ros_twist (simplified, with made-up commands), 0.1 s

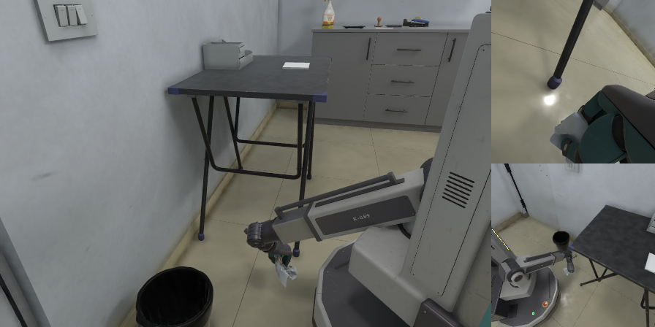R 473 177 96, 1 0 -100, 5 -100 0, 0, tips 16 41 121, 21 58 122, 4 54 123, -13 52 120, -27 53 107. Camera -279 727 1013, 78 -43 -46, -49 -87 -2

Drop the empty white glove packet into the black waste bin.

twist: {linear: {x: -0.008, y: 0.041, z: 0.085}, angular: {x: 0.00, y: 0.00, z: 0.00}}
gripper: {position: 0.000}
thumb: {thumb_x: 0.000, thumb_y: 0.000, thumb_z: 0.000}
index: {index_x: 0.000, index_y: 0.000, index_z: 0.000}
middle: {middle_x: 0.000, middle_y: 0.000, middle_z: 0.000}
ring: {ring_x: 0.000, ring_y: 0.000, ring_z: 0.000}
little: {little_x: 0.000, little_y: 0.000, little_z: 0.000}
